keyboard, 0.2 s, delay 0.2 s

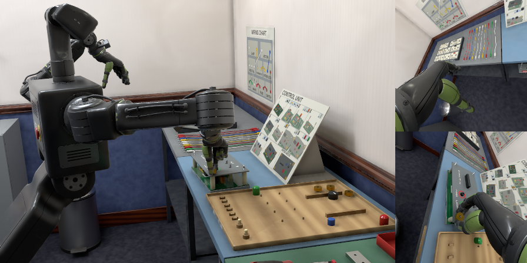R 24 495 1422, 1 100 -1, 19 1 98, 17, tips 14 30 124, 23 62 125, 7 64 125, -10 42 57, -22 42 51. L -351 258 1869, 0 100 -1, -70 -1 -71, 96, tips 15 12 123, 21 -106 124, 4 -106 125, -13 -107 122, -28 -104 102. Base. Camera 579, -1 25 97, 100 5 0

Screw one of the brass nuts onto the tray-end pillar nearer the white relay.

R> r1 w1 e20 x15
